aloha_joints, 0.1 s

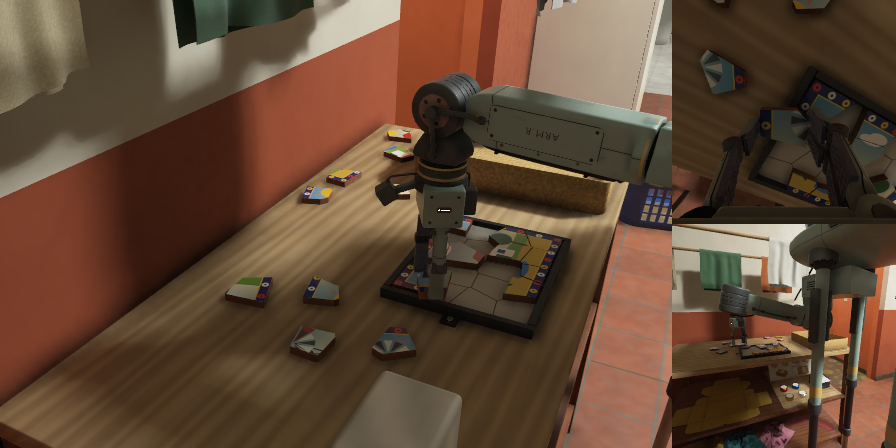R joints -84 102 84 109 77 91 -36, 638 215 63, 0 1 -100, 16 -99 0, 58. Torso joints 555. Base. Camera 646 1018 560, 14 -87 -47, -99 -16 0
[-1.458, 1.784, 1.470, 1.911, 1.342, 1.593, -0.625, 0.48, 0.555, 0.000, 0.000, 0.000]

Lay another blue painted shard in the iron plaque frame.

[-1.453, 1.755, 1.449, 1.991, 1.346, 1.604, -0.362, 0.44, 0.555, 0.000, 0.000, 0.000]
